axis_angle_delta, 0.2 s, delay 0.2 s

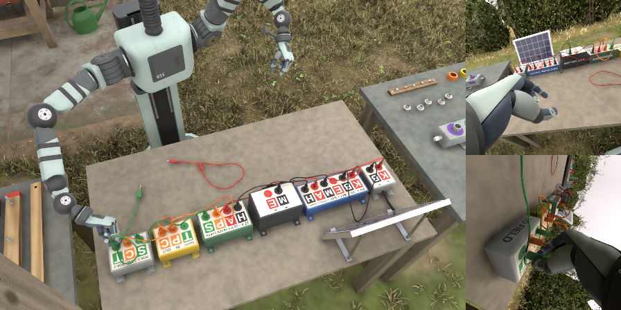R 585 -469 91, 74 -12 -67, 24 97 8, 4, tips 12 27 105, 13 49 106, 5 38 52, -9 36 47. L 347 373 254, 6 -54 -84, -99 -12 0, 14, tips 13 -21 104, 13 -58 105, 5 -37 62, -8 -34 56. Base. Camera 1195 -384 1238, -49 32 -81, 54 84 0

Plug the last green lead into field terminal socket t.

right position: 0.0 0.0 -0.2; rotation: -0.33 0.94 0.04 0.4; gripper: 0.0; thumb: 0.5 2.8 -1.2; index: 0.5 -2.8 -1.4; middle: 0.0 0.0 0.0; ring: 0.0 0.0 0.0
left position: 0.0 0.0 0.0; gripper: 1.4; thumb: 0.0 0.0 0.0; index: 0.0 0.0 0.0; middle: 0.0 0.0 0.0; ring: 0.0 0.0 0.0
base: 0.0 0.0 0.0
